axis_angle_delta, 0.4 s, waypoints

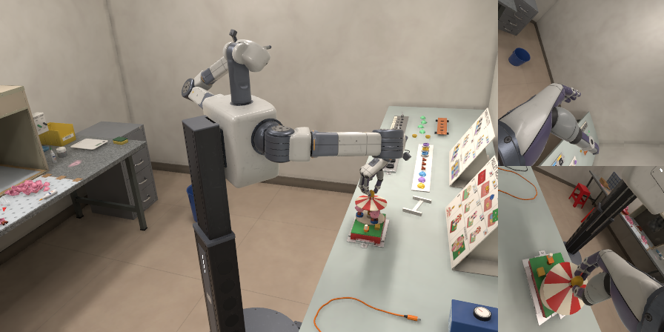R 504 -169 163, 0 -1 -100, -98 18 -1, 16, tips 15 31 124, 24 63 125, 6 62 125, -10 43 56, -22 42 51. L 377 445 661, 99 10 3, 8 -93 36, 96, tips 15 12 123, 21 -106 124, 4 -106 125, -13 -107 122, -28 -104 102. Base. Camera -532 -1302 990, 37 83 -42, 89 -44 -8

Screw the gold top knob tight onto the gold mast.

right position: -0.1 -0.1 0.0; rotation: 0.01 -0.01 -1.00 53.4; gripper: 0.1; thumb: 0.2 1.2 -0.3; index: -0.1 -0.7 -0.2; middle: 0.0 -0.6 -0.2; ring: 0.0 0.0 0.0; little: 0.0 0.0 0.0
left position: 0.0 0.0 0.0
base: 0.0 0.0 0.0
